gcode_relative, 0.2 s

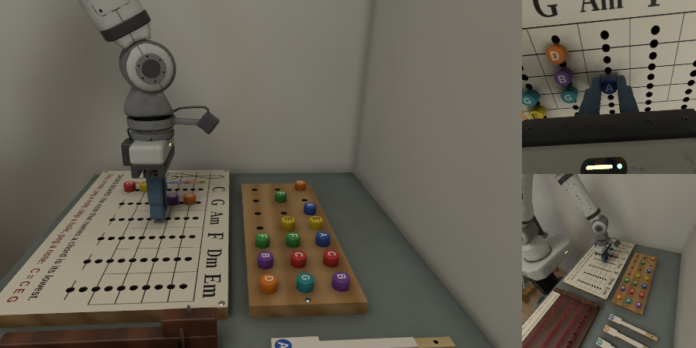R 451 137 21, -1 0 -100, 0 -100 0, 21. Camera 571 -434 305, 8 93 -37, 100 -7 2

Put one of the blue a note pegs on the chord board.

G91 G1 X0.3 Y0.1 Z-5.1 A0.0 B0.0 C0.0 S11.6
